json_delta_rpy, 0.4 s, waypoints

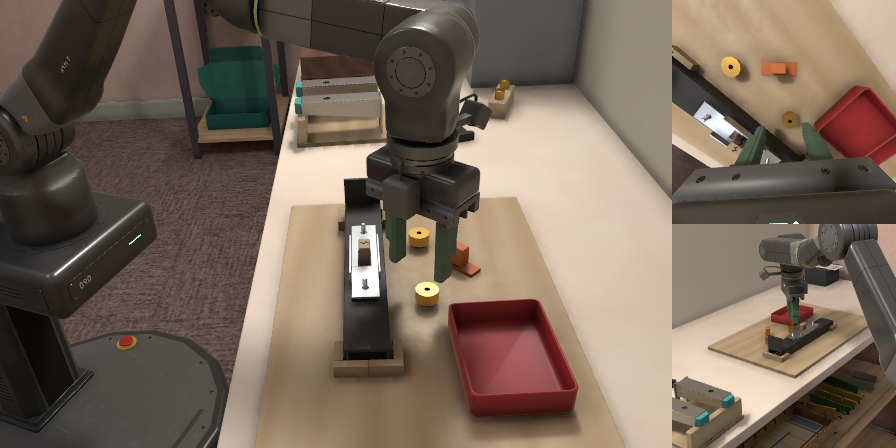R 735 -107 68, 0 -1 -100, 94 -34 0, 50. Camera 889 -666 482, -35 77 -53, 92 38 -6

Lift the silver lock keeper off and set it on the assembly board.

{"arm": {"position": {"x": -45.5, "y": 5.4, "z": 22.5}, "rotation": {"roll": 0.5, "pitch": 0.0, "yaw": 29.6}}}
